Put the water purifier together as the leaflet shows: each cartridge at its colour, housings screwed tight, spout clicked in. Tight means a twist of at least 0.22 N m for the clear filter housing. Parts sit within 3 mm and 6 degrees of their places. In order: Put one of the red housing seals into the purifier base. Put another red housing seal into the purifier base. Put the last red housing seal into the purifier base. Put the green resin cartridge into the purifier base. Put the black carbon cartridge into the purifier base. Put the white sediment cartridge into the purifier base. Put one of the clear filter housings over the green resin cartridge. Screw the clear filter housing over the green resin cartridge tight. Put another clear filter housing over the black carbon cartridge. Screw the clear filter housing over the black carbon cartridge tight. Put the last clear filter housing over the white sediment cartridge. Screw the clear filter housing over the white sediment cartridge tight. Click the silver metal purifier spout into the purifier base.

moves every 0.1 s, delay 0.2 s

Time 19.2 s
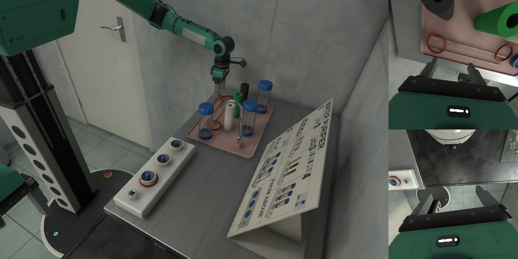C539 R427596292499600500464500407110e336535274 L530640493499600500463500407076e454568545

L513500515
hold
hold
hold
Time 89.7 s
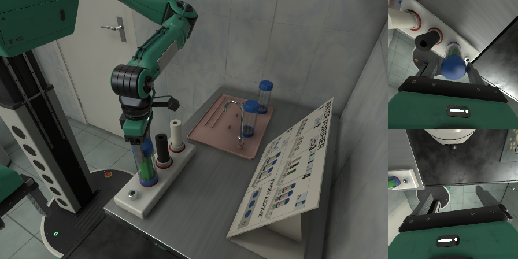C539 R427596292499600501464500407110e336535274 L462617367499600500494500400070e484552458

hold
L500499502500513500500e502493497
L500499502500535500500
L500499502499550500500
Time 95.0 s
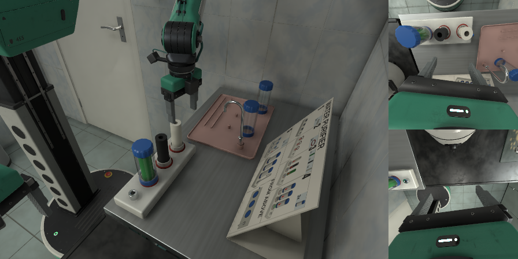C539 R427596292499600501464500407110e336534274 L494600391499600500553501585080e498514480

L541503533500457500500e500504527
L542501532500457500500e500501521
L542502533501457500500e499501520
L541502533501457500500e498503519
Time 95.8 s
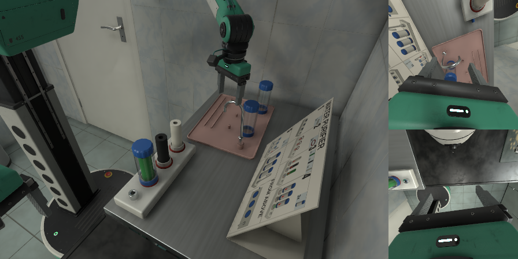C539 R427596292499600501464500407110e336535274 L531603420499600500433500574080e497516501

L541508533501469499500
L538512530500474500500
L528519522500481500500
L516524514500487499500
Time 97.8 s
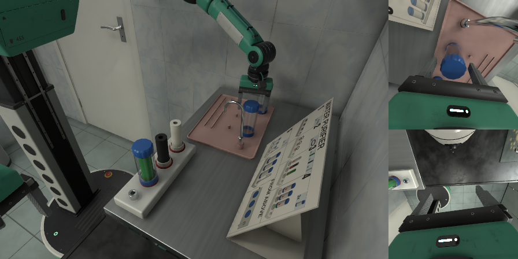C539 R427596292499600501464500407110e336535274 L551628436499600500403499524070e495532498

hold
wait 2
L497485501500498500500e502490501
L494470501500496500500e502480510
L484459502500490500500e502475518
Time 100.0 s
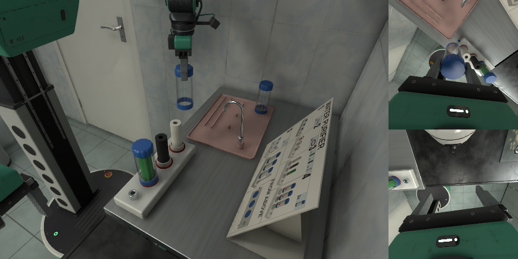C539 R427596292499600500464500407110e336535274 L486582417500600501517501401058e496505505

L479485454499467500500e503496452
L479495455500470500500e501500451
L480506458500474500500e498507451
L486518470499481500500e497511464
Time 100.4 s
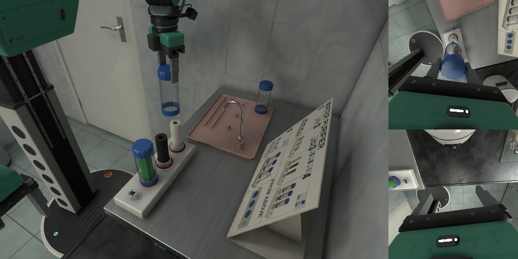C539 R427596292499600501464500407110e336535274 L477576397500600500564500424058e498503483

L492525486499487500500e498515480
L497517497499493500500e499512491
Le500506498
hold
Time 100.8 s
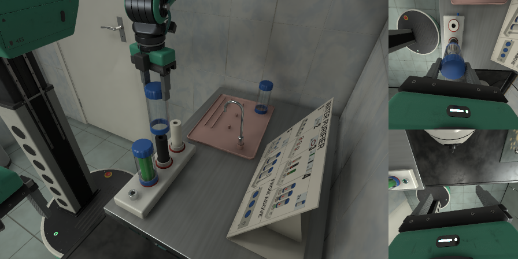C539 R427596292499600501464500407110e336535274 L472584385499600500582501443058e497508473

hold
L499510501
L500521502
L500531504
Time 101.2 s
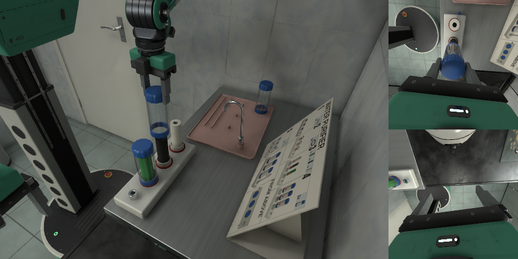C539 R427596292499600501464500407110e336535274 L472585386499600500582500443058e497509473

L500537504e499519497
L499540503500500499500
L499538502
L499532501
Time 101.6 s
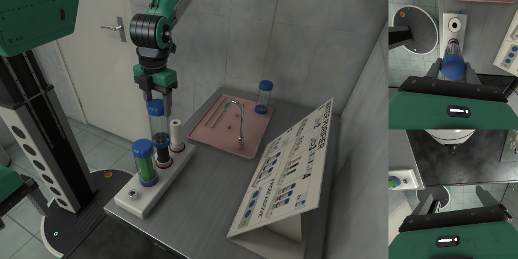C539 R427596292499600501464500407110e336535274 L472600386499600500582501443058e496518471

L499523501
L500512502
hold
hold
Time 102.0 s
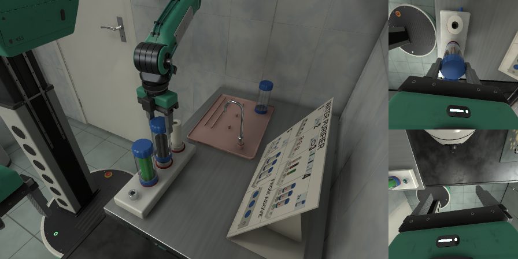C539 R427596292499600501464500407110e336535274 L472613386500600500582500443058e495525470

L499498501
hold
L499499501
L498500501
L498504501
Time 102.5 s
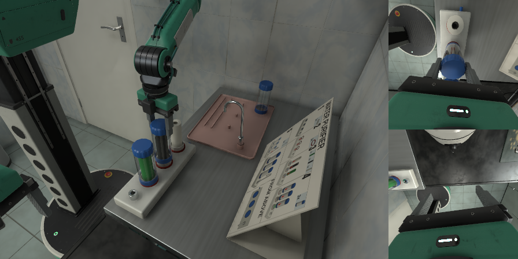C539 R427596292499600501464500407110e336535274 L472613386500600500582500443058e495525470

L499506501
L499504501
hold
hold
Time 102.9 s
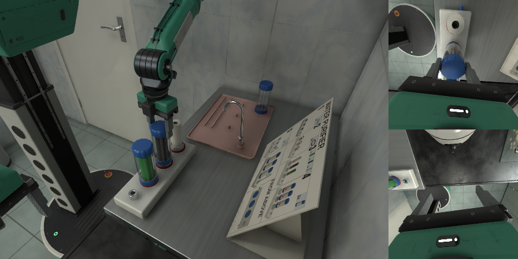C539 R427596292499600500464500407110e336535274 L472615386501600500582499443058e495526470

L500500500500500501500
L500500500500504501500
L500500500500523501500e500495496
L500500500500544501500
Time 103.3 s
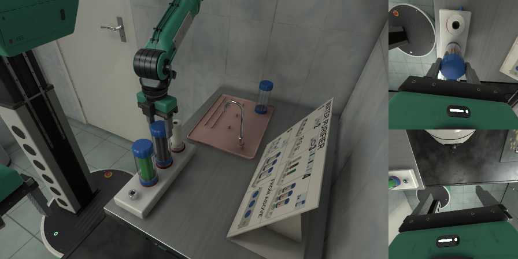C539 R427596292499600501464500407110e336535274 L472615386501600500581499442058e495526470

L499500500500554501500e500493495
L499500501500555501500
L499500501500555501500e500492495
L499500501500556501500
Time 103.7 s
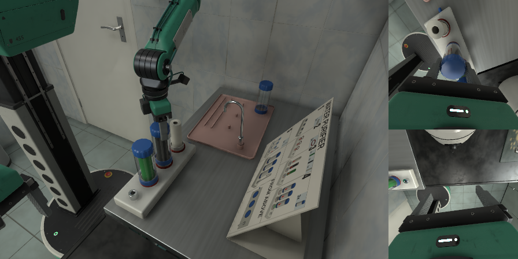C539 R427596292499600501464500407110e336535274 L472615386501600499522499402058e495523468

L499500501500556501500e500492495
L499500502500555500500
L499500502500555500500
L500500502500556500500e499496495
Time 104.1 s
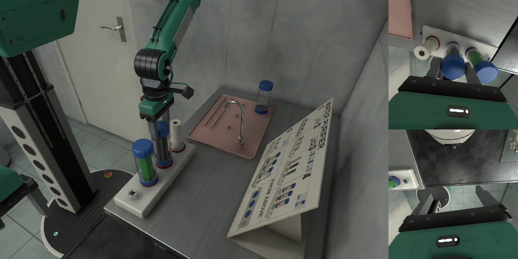C539 R427596292499600501464500407110e336535274 L471615386500600499442499419058e496519467

L500500502500556500500
L500500502500555500500e499494494
L500500503500555500500
L501500503500555500500e499496495
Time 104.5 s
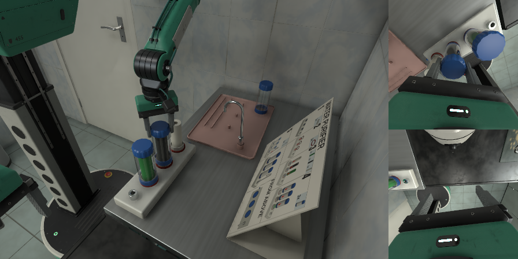C539 R427596292499600501464500407110e336535274 L471615386500600500400500499058e495516465

L501500503500555500500
L501500503499555500500e499494495
L502500502499555500500
L502500502499555500500
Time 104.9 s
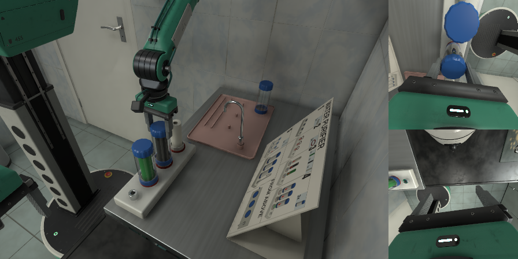C539 R427596292499600501464500407110e336535274 L471615386500600500425500566058e495514463

L502500502499555500500e500497499
L503500502499555500500
L503500502499555500500e499498497
L503500501499555500500
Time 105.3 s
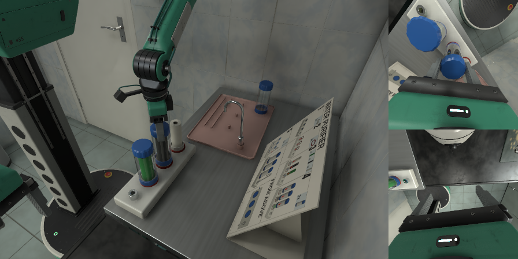C539 R427596292499600501464500407110e336536274 L471616386500600500498500600058e495512462

L502500501499555500500
L502500501499556500500e500498499
L502500500499556500500
L502500500499551500500e500498498
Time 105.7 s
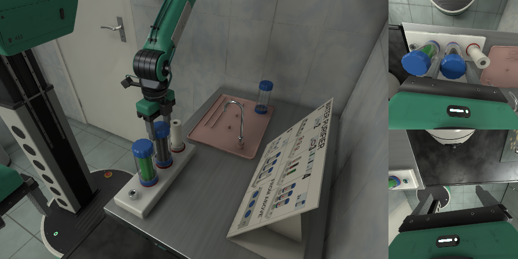C539 R427596292499600501464500407110e336535274 L471616386500600500573500568058e495511461

L502500500499532500500
hold
hold
hold
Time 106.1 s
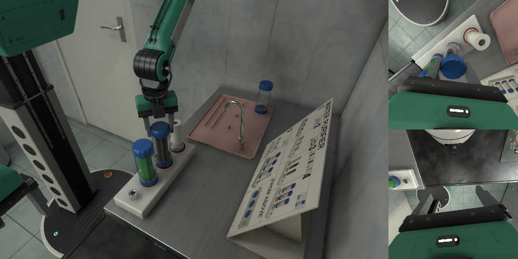C539 R427596292499600500464500407110e336535274 L471616387500600500597500526058e495510461

L501500500499500500515
L501500500499500500512
hold
hold
L499498501500487500500
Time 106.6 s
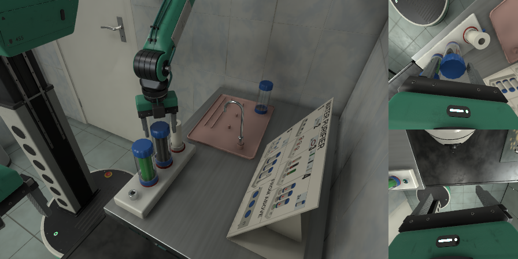C539 R427596292499600501464500407110e336535274 L472616386500600500597500525070e495510461

L499498501500465500500e500503500
L499499501500450500500
L500500501500445500500e500504500
L500500502500445500500
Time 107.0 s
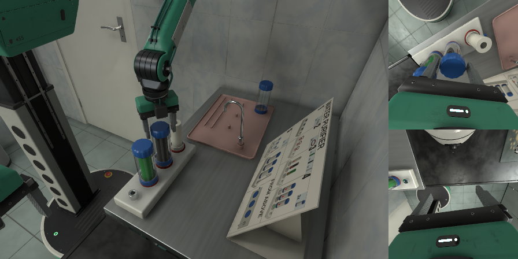C539 R427596292499600501464500407110e336535274 L471616386500600500583500556070e495511462

L499499502500445500500e500505501
L499499502500445500500
L499499501500445500500e500504500
L499500501500445500500
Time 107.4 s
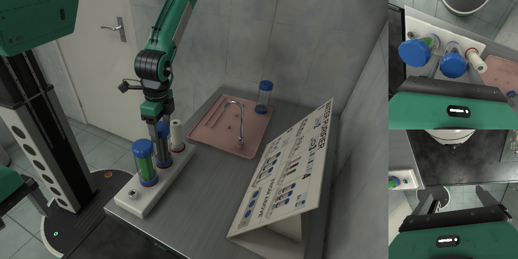C539 R427596292499600501464500407110e336534275 L472616386500600500514500599070e495512463

L499499501500444500500
L500499502500444500500e500505501
L500499502500445500500
L499499501500445500500e500505501
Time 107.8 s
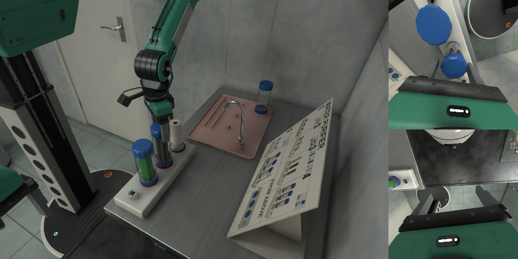C539 R427596292499600501464500407110e336535274 L471616386500600500436500576070e495514464

L499500501500445500500
L499499501500445500500e500505501
L499499502500445500500
L499499502500445500500
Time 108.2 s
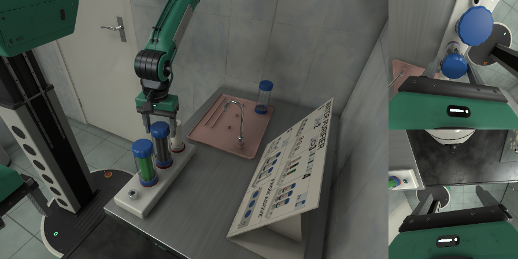C539 R427596292499600501464500407110e336535274 L472616386500600500400500504070e495516465

L500500502500445500500e500509503
L500500501500444500500
L499499501500444500500e500505502
L499499501500445500500
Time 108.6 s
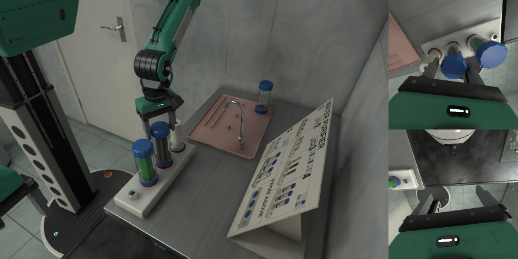C539 R427596292499600501464500407110e336535274 L472616386500600500438500422070e495520467

L499499501500445500500
L499500502500457500500e500506503
L500499502500480500500
L500499501500495500500
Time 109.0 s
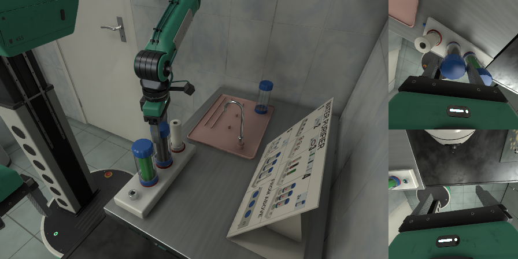C539 R427596292499600501464500407110e336535274 L471616386500600500504500400070e495522468

hold
L499499501500500500478
hold
hold
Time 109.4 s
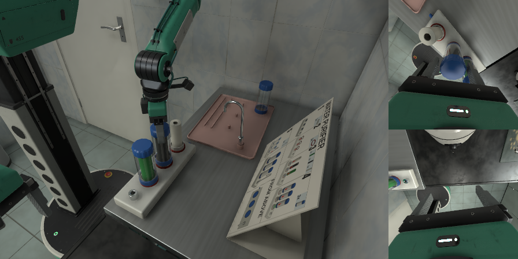C539 R427596292499600501464500407110e336535274 L472616386500600500514500401068e495522468

hold
L499499501499513500500
L499499501499535500500
L499499501499550500500e500493496
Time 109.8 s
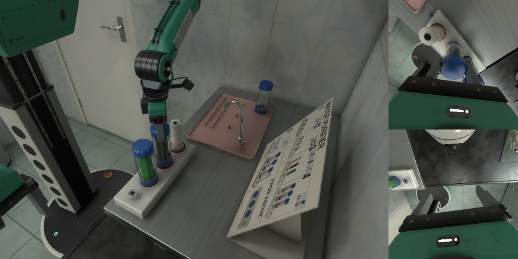C539 R427596292499600501464500407110e336535274 L472616386500600500512500401058e495522468

L499499501499555500500
L499499502499555500500e500493497
L499499502499555500500
L500499502499555501500e500494498
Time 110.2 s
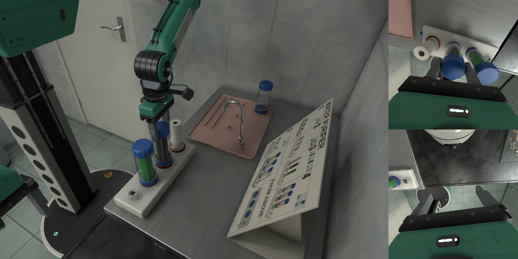C539 R427596292499600501464500407110e336535274 L472616386500600500442500419058e495519466

L500499502499555501500
L500499502499555501500e500496499
L500499503499556501500
L501499503500556501500e500496499
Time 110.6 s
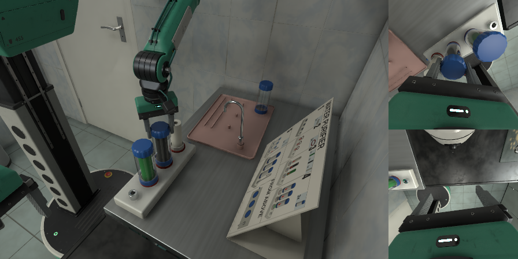C539 R427596292499600501464500407110e336535274 L471616386501600500401501488058e495516464

L501499503500555501500e500493498
L501499503500555501500
L502499503500555501500
L502499502500555501500e499497496
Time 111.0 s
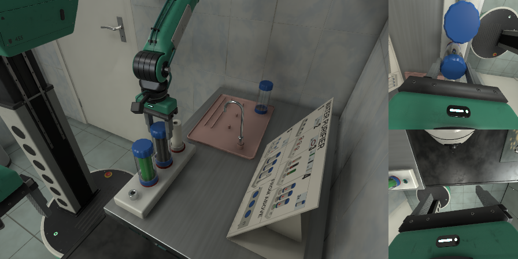C539 R427596292499600501464500407110e336535274 L471616386501600499425501566058e495514463

L502499502500555500500
L502499502500555500500e499497496
L502499502500555500500
L502499501500555500500e499497496
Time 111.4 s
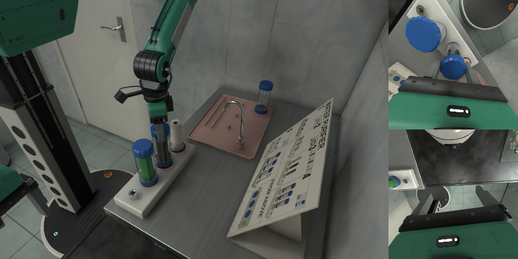C539 R427596292499600501464500407110e336535274 L471616386500600499498501600058e495512462

L502499501500555500500
L502499501500555499500e499497496
L502499501500555499500
L502499500500543500500e499498496
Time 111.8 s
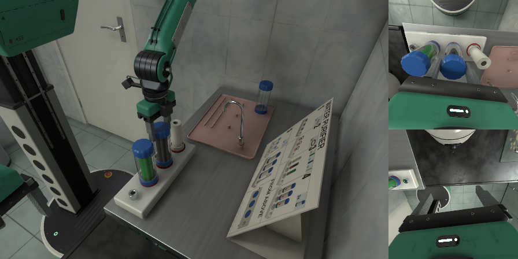C539 R427596292499600501464500407110e336535274 L471616386499600500573501569058e495511461

L502499500500521500500
hold
hold
L501499500500499499514
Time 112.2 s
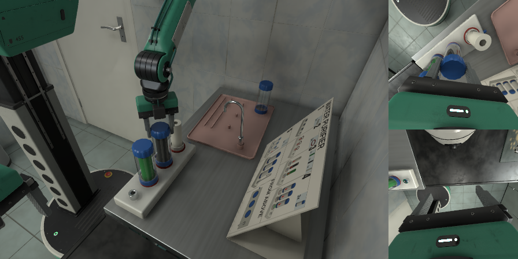C539 R427596292499600500464500407110e336535274 L471617386499600500597501525058e495510461

L501499500500499499512
hold
L500499501
L499498502500496500500
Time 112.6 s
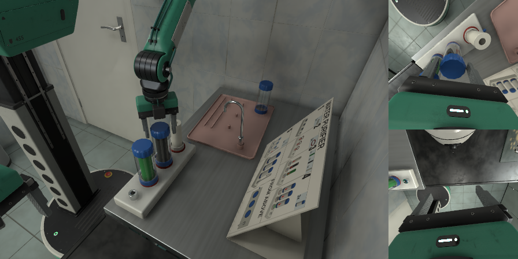C539 R427596292499600501464500407110e336535274 L472617386500600500597500525070e494510461

L499498502500477500500
L499499502500456500500e500504500
L500500501500446500500
L500500501500445500500e500503500
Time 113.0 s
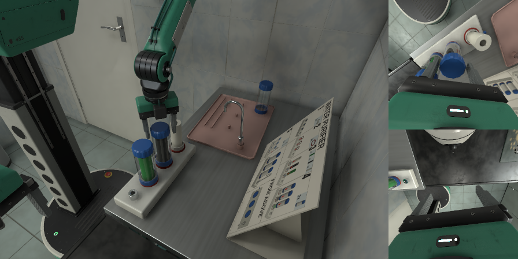C539 R427596292499600501464500407110e336535274 L471616386500600500588500548070e495510461

L499499501500445500500
L499499501500445500500
L499499502500445500500e500507501
L499500502500444500500
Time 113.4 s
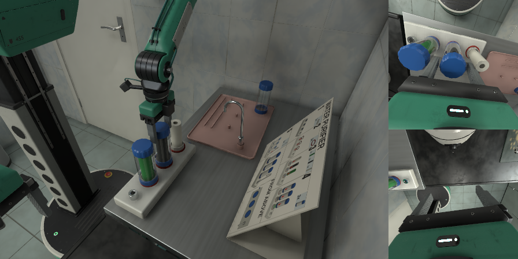C539 R427596292499600501464500407110e336535274 L472616386500600500524500597070e495512462

L499499501500444500500e500503500
L500499502500445500500
L500499501500445500500
L499500501500445500500e500507501
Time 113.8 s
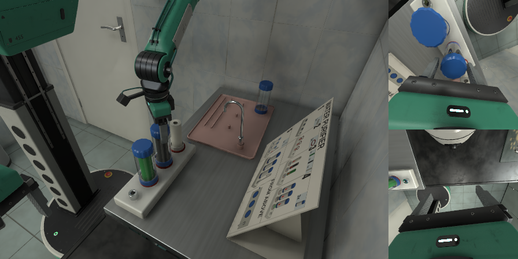C539 R427596292499600501464500407110e336535274 L471616386500600500444500583070e495514463

L499500502500445500500
L499499501500445500500
L499499501501445500500e500507502
L500499502501445500500e500503501
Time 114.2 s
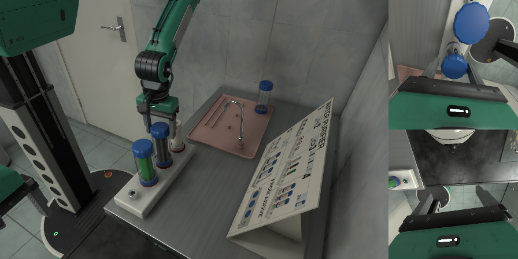C539 R427596292499600501464500407110e336535274 L472616386500600499401500514070e495517465

L499499501500445500500
L499499501500444500500e500508503
L499499502500444500500
L500499502500445500500e500507503
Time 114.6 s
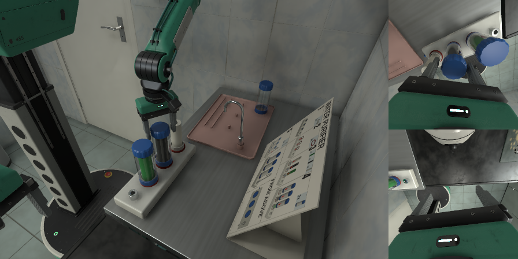C539 R427596292499600501464500407110e336535274 L471616386500600500423500437070e495519466

L499500502500445500500
L499500501500449500500
L499500501500468500500e500503502
hold
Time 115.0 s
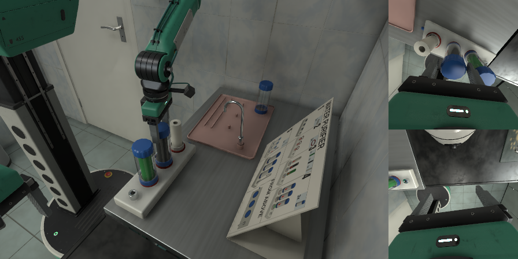C539 R427596292499600501464500407110e336535274 L471616386500600500495500400070e495523468

hold
L499499501500500500478
hold
hold
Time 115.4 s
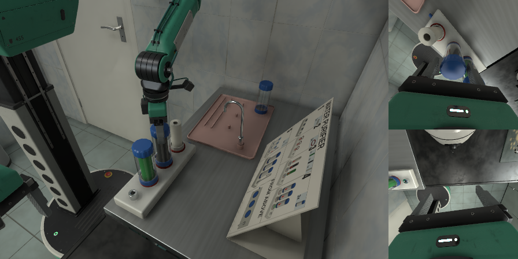C539 R427596292499600501464500407110e336535274 L472617386499600500514500401070e495522468

hold
L499499501499504499500
L499499501499523500500
L500499501499544500500
